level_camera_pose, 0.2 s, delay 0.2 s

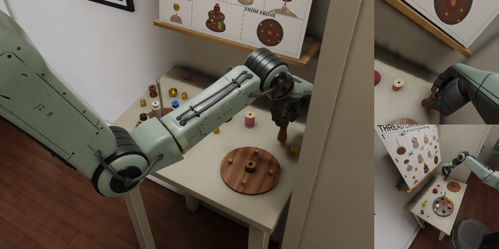R 197 694 711, 0 100 0, 74 -1 67, 15, tips 20 39 148, 31 73 150, 7 72 150, -14 51 68. Camera 800, -5 70 71, 100 8 0
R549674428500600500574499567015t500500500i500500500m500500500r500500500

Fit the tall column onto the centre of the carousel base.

R527667422499600502574500567000t500517495i498490497m500491497
